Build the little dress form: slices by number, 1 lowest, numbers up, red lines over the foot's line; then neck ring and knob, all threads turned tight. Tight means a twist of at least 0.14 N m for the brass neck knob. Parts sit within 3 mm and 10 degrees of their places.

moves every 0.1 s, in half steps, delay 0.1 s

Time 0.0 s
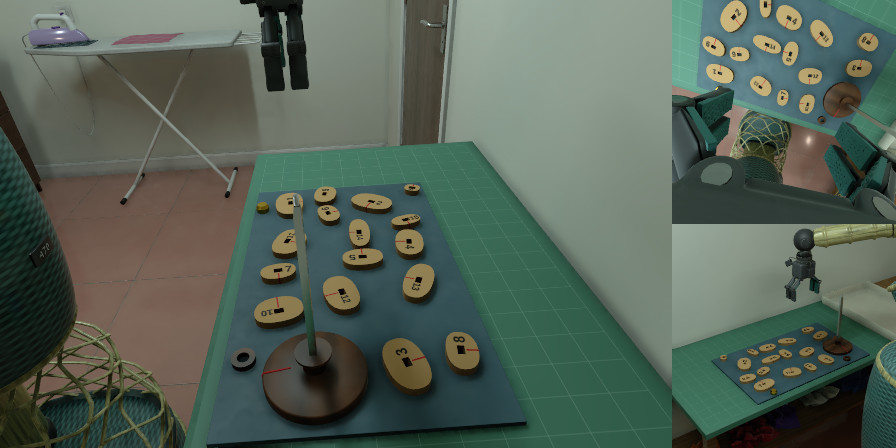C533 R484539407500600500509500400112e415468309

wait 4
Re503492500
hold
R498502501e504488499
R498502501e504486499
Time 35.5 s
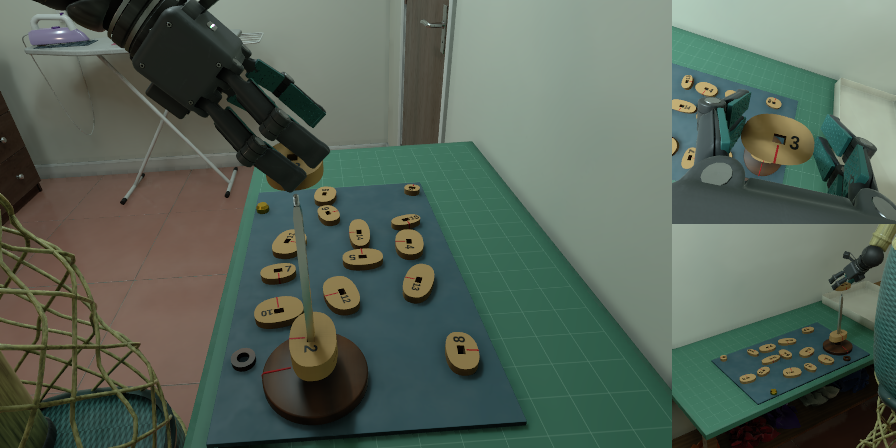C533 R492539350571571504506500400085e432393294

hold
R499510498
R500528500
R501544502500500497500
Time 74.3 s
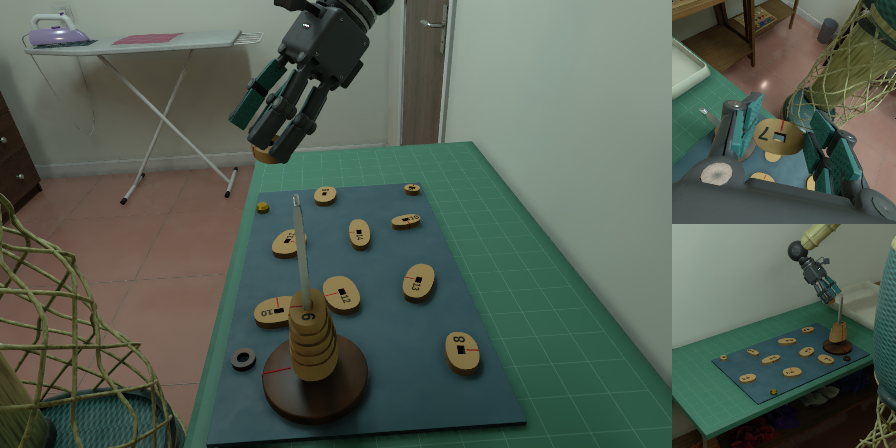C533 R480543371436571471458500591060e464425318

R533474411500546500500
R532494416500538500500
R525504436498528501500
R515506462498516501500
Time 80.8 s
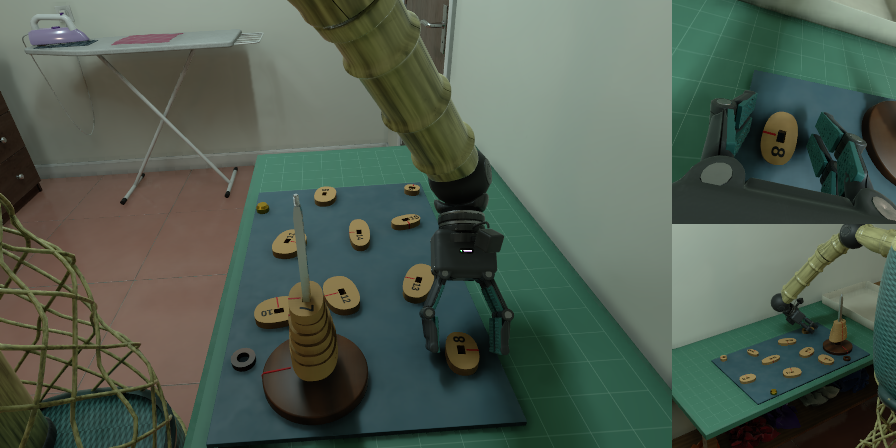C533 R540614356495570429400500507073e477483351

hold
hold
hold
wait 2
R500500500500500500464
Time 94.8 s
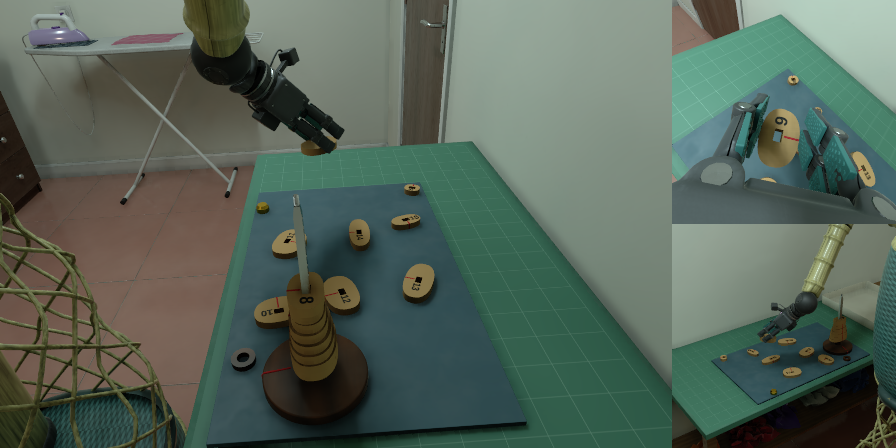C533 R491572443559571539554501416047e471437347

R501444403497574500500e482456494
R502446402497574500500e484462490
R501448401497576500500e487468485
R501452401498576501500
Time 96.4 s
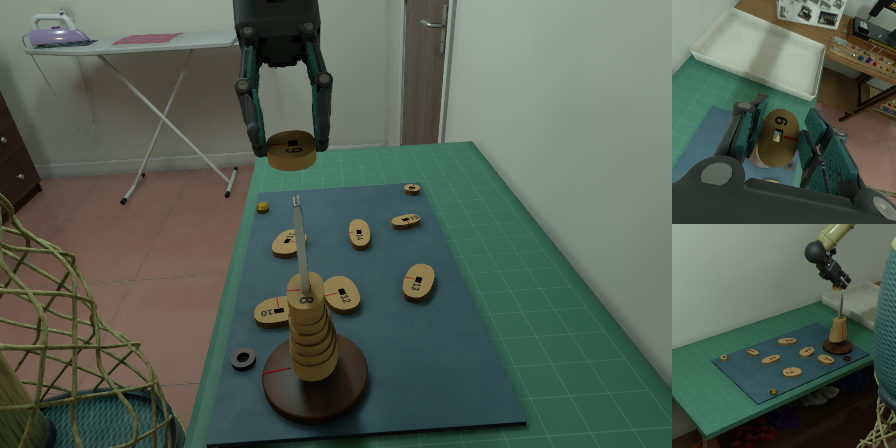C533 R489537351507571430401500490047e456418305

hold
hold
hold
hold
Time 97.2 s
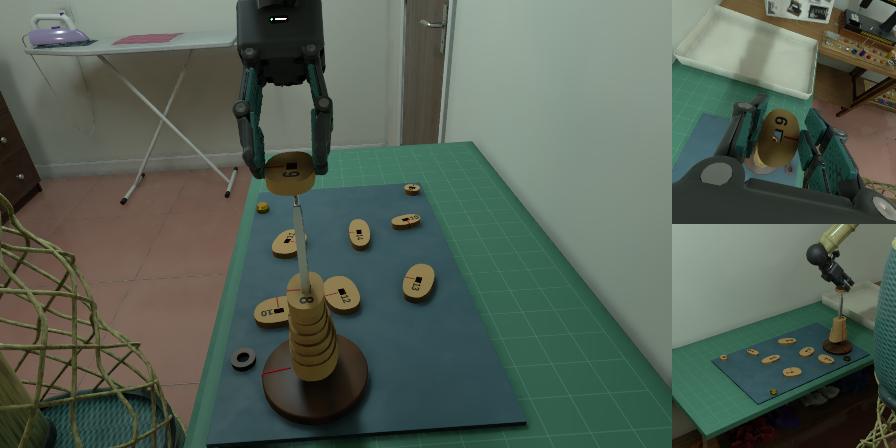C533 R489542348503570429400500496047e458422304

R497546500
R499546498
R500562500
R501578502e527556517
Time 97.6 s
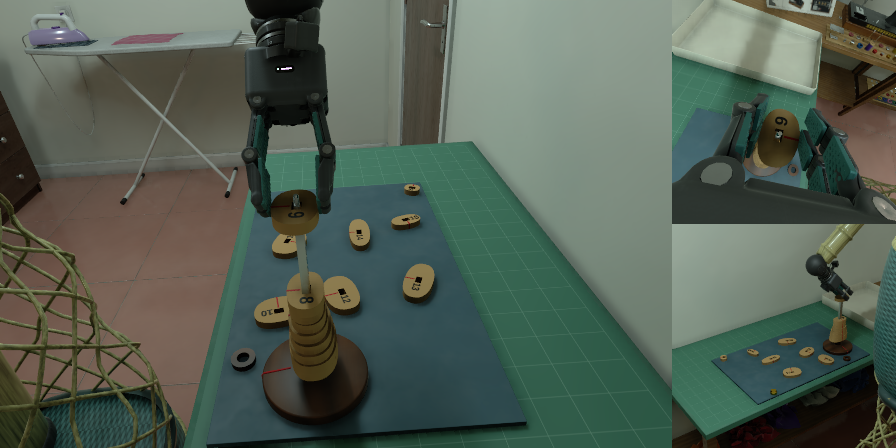C533 R489553348503571429400500495047e462429307

R498586501e528564518
R498582501e524558517
R498560501
R498536501
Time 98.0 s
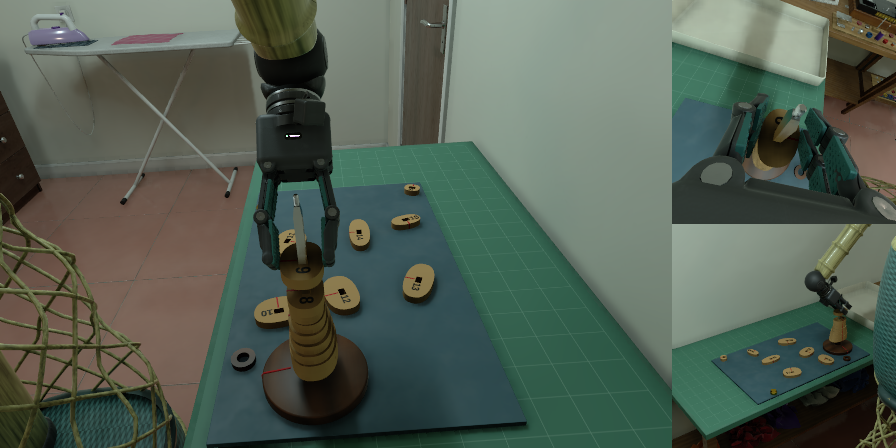C533 R489571349503570429400500496047e468441311

R498516501
hold
hold
hold
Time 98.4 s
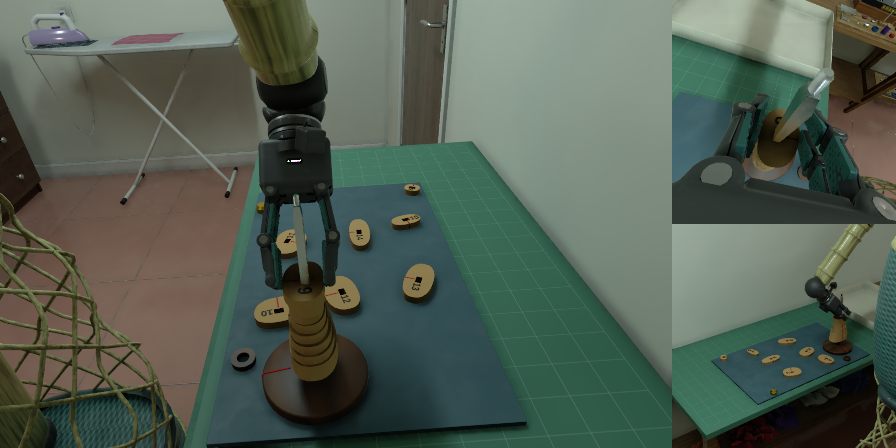C533 R489576349504571429400501495047e470445313

hold
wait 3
R498498501499500498522
hold
R501498502500500500500
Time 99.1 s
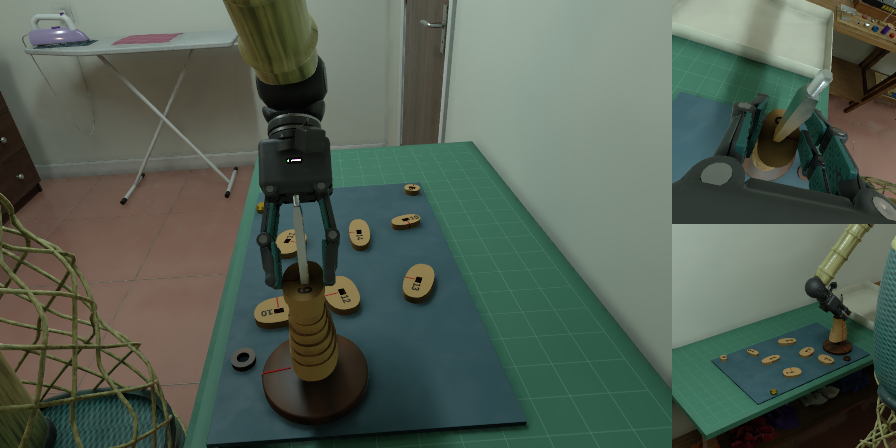C533 R489576349504570429400501495048e470445313

hold
R499492508
R496476524
R497460549500508500500
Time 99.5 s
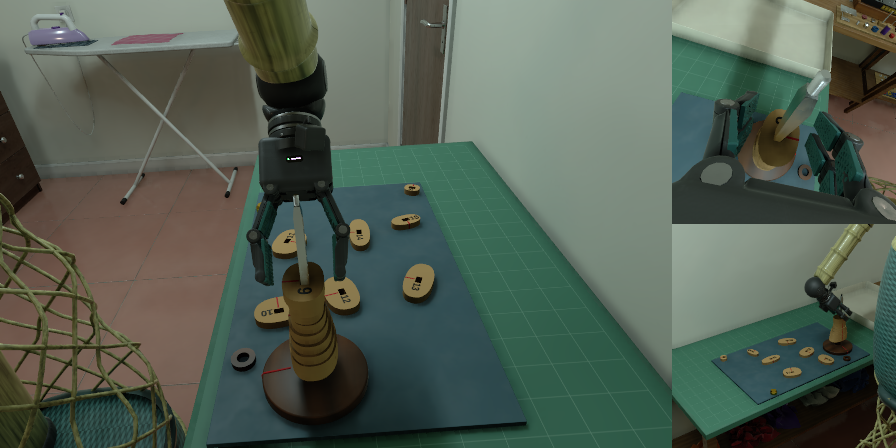C533 R489575349504570429400501495069e470444313

R495452576500524500500
R492468594500542500500
R488500598498560501500
R483534589498570501500
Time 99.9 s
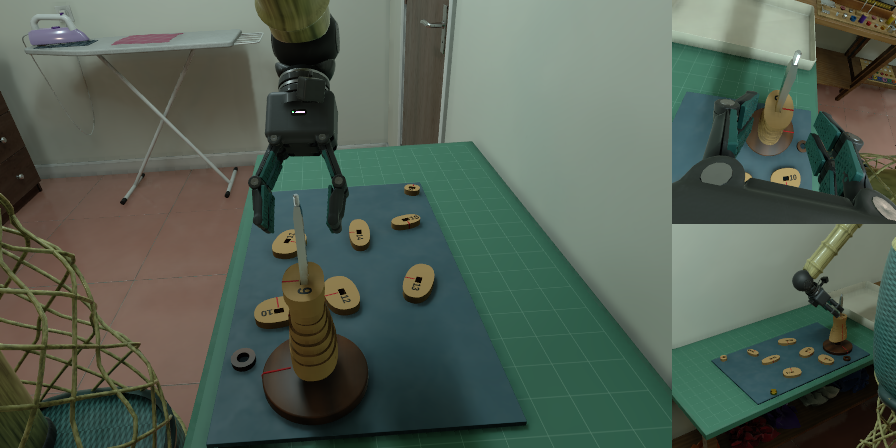C533 R488567365492571430401501513069e471442322

R478562570500574500500
R474580547501576502500
R476590527501576502500
R477600513500576500500
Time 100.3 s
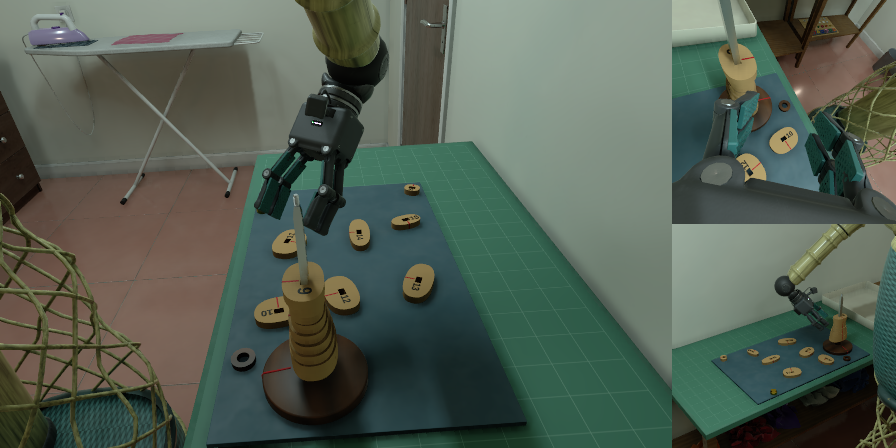C533 R484578381456570445422501563069e475459328

R477606501500574500500
R481596492500564500500
R486576486502546499500
R491550489502528499500
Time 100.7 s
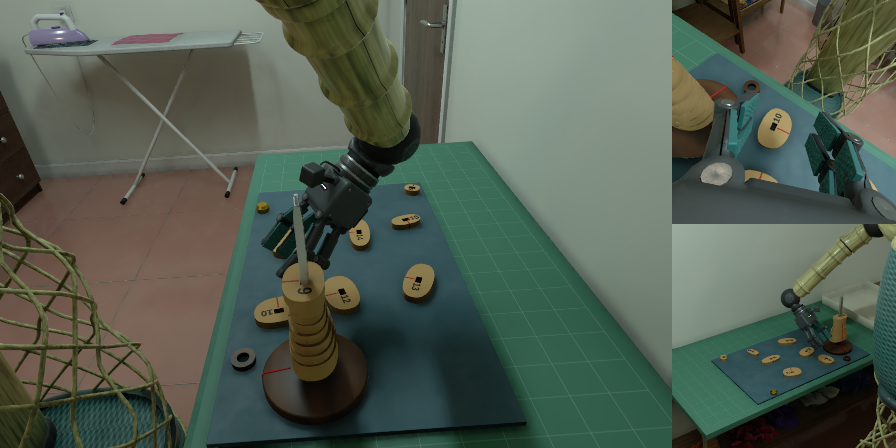C533 R479600382433570475465501594069e476478319

R496522495
hold
R500500500
hold
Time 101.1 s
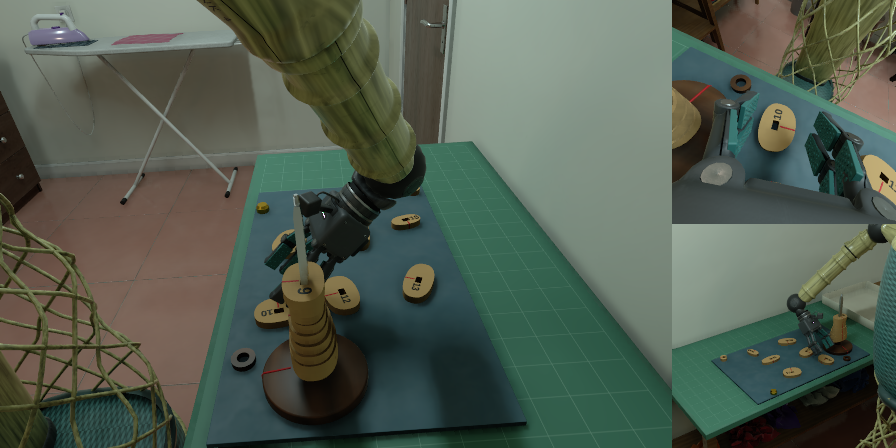C533 R478606381430570484477500597069e475483315

hold
hold
R499500498
hold
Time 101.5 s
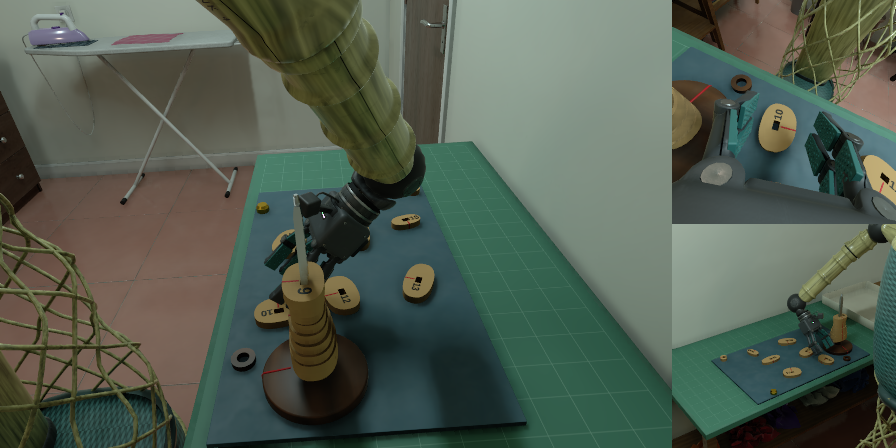C533 R478606381431570484477500597069e475483315

hold
R500500500
hold
R497502500
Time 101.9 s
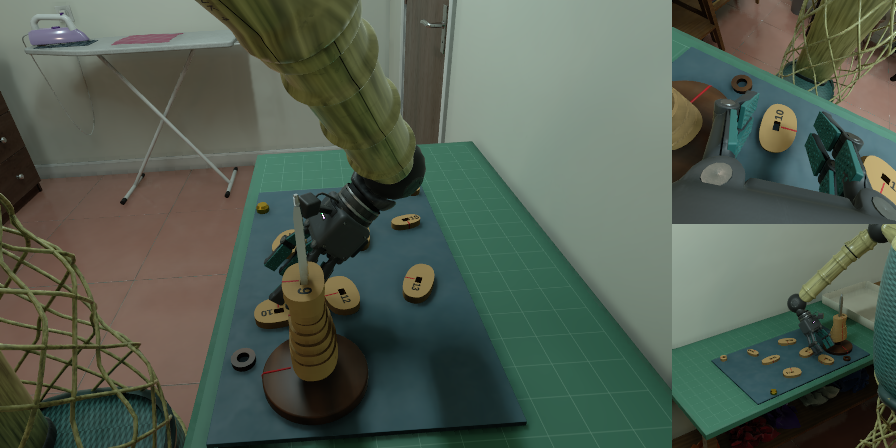C533 R478606381431570484477500597069e475483315

R485516497500502500500
R475530495
R476534493
R483528496
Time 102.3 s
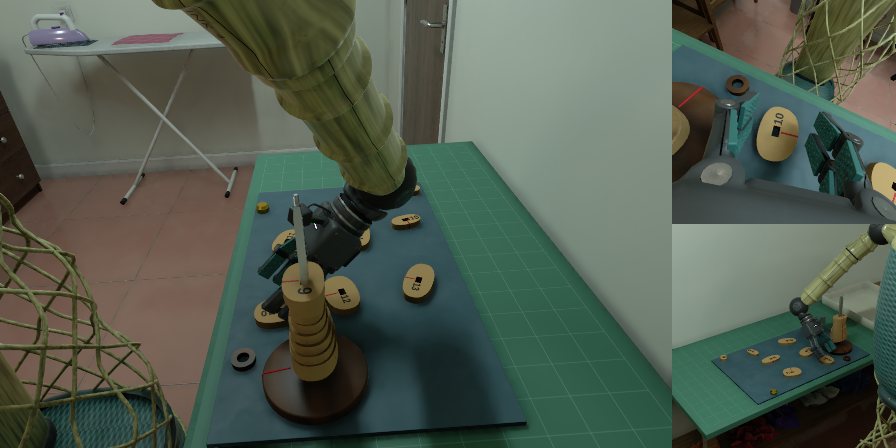C533 R475611380430570484478500598069e474485314

R489520499
R496512501
hold
hold
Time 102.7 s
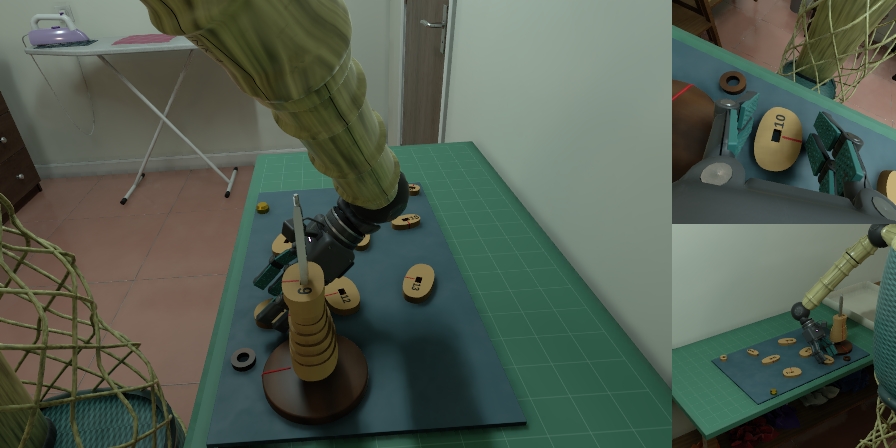C533 R473615379430570484478500598069e474488314

hold
hold
hold
R498500501
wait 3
R500498500499500498480
hold
hold
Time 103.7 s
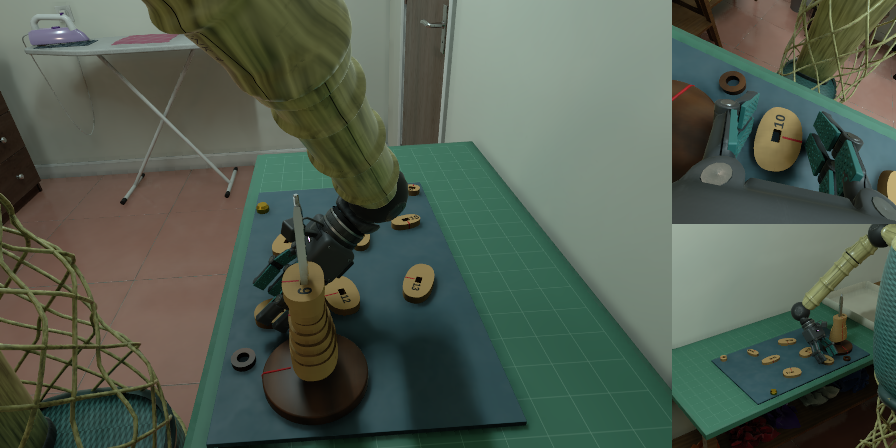C533 R473615379431570484478501598063e474488315

hold
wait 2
R498488501
R500466500500498500500
R502432499500488500500
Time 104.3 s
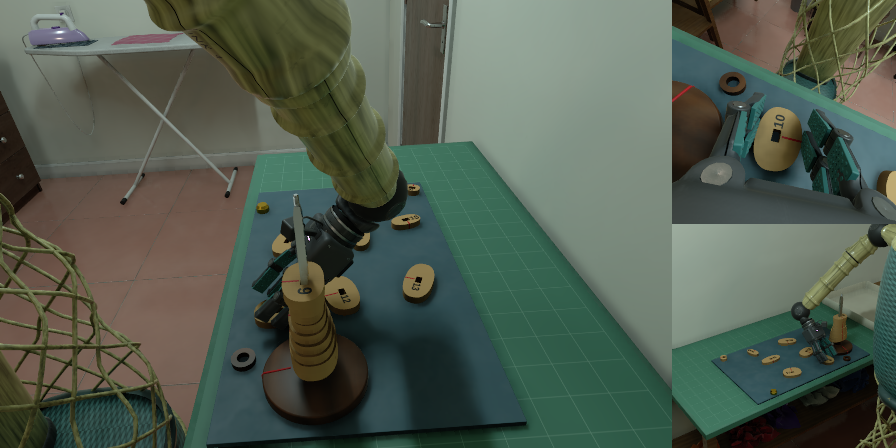C533 R473614379431570484478501598055e474487314

R502396496501470502500
R503378495500454500500
R502374493498446501500
R501376489498442501500e494404521
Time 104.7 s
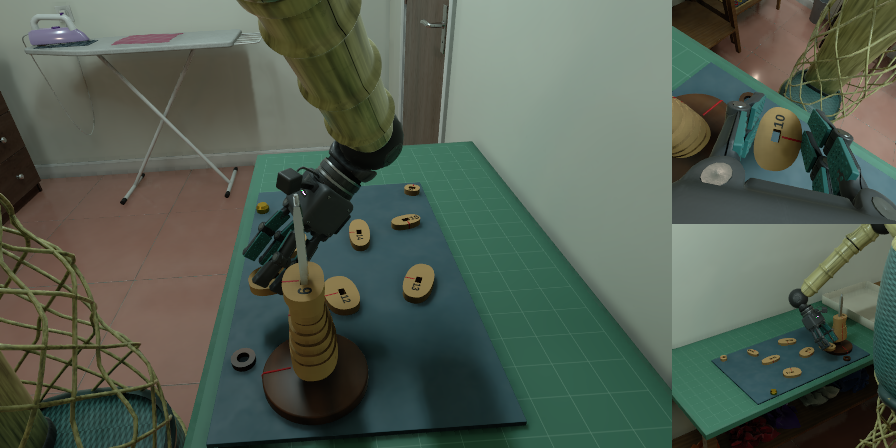C533 R473594378436571471459500591055e474471315

R504378483498440501500e489406515
R508380478498438501500
R510380474498436501500
R515382465498436501500
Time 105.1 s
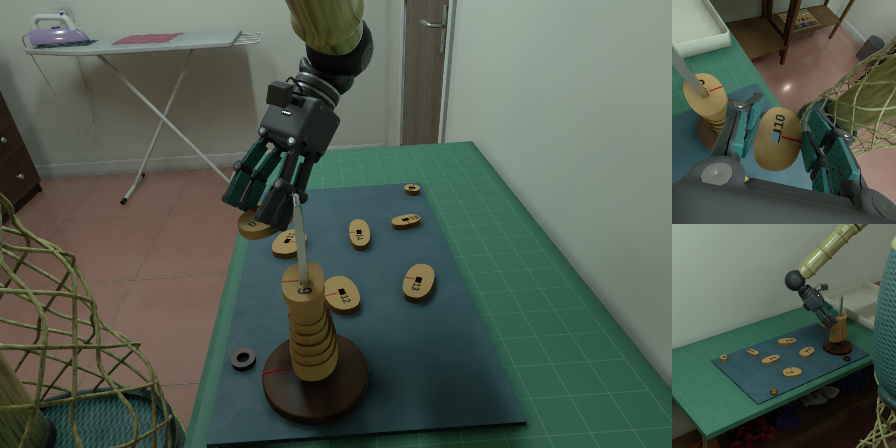C533 R474567375455571446423500564055e472450317

R523388453498438501500
R535404435497440500500
R548424417497444500500
R551446417498454501500
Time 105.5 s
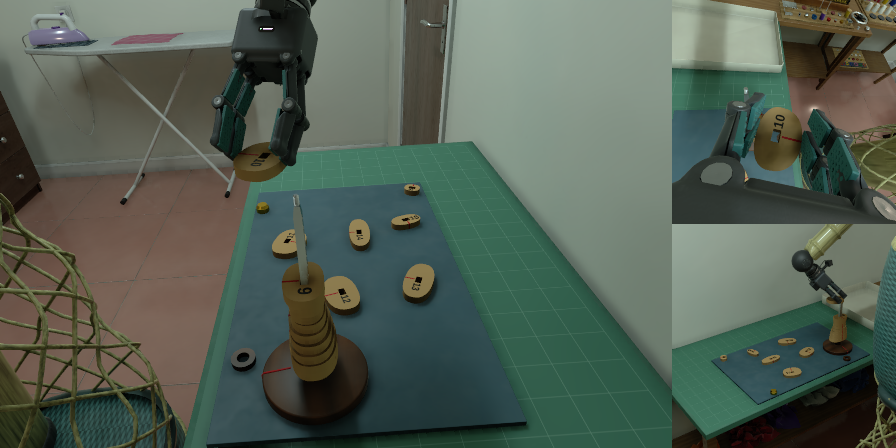C533 R479543364485571432402501522055e464429311

R544472430498468501500e469478440
R528490456499480498500e483494460
R513498481
hold
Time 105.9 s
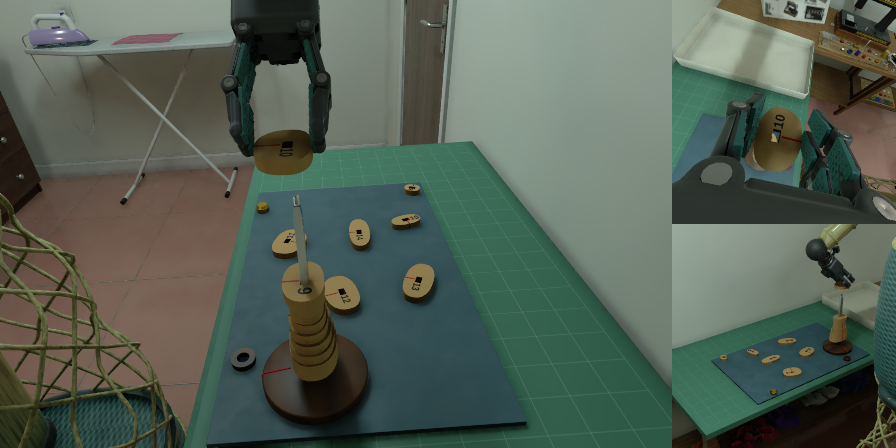C533 R488536349503571430400500496055e456422299

hold
hold
R500530500497500500500
R500558500
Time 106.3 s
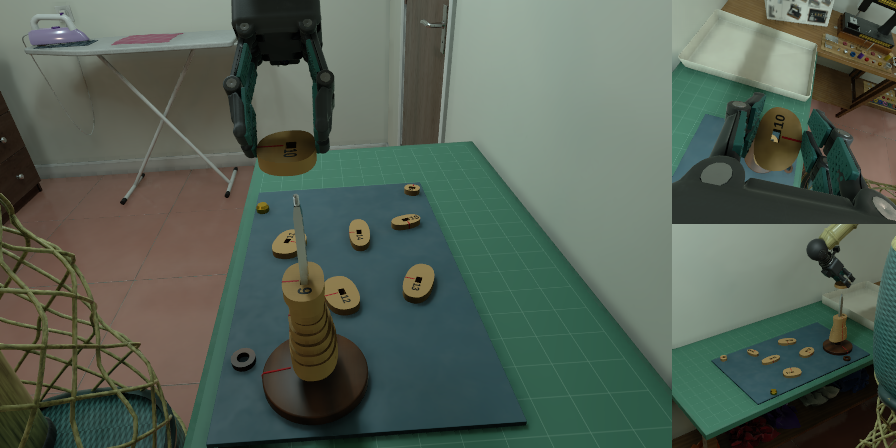C533 R489535349504571429400501495055e456422298

R500564503
R500558503
R497558500
R497564500
